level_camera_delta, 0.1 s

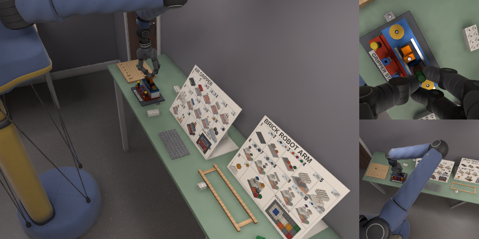R -139 848 1394, 10 99 6, 99 -10 -10, 0, tips 0 -11 175, 15 14 179, -15 -1 173. Base. Camera 1004, 2 65 76, 100 -4 0

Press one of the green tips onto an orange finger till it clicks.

R501501498500497501500t500522488i500472487m500491495
